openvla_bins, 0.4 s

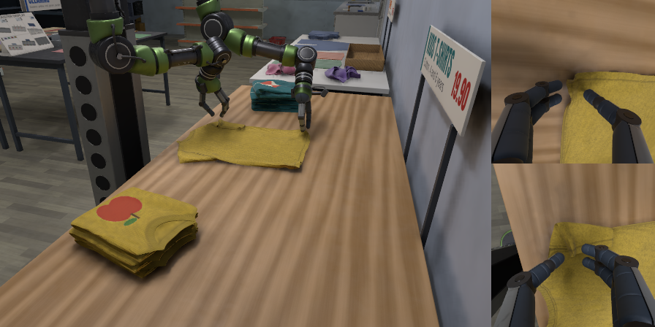R -106 -191 1355, 24 79 57, 92 0 -39, 25, tips 0 -22 146, 12 21 146, -12 21 147. L 208 -135 1303, 6 95 30, -30 31 -90, 32, tips 0 25 146, 12 -24 146, -12 -24 146. Base. Camera 504, 0 -89 -45

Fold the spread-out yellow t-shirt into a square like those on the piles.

128 133 130 126 119 126 53 128 128 128 128 128 128 128 128 128 129 138 132 138 127 129 64 128 128 128 128 128 128 128 128 128 128 128 128
